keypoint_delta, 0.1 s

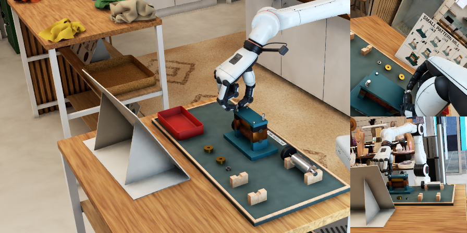R 132 865 1687, 0 100 -1, -90 0 -43, 0, tips 24 51 154, 26 81 157, 9 61 94, -14 58 84, -30 57 76. Camera 994, -4 46 89, 100 8 0

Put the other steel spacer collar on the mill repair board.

R499477500503499502495499498t501503498i501496498m500501498r499501498l500501498
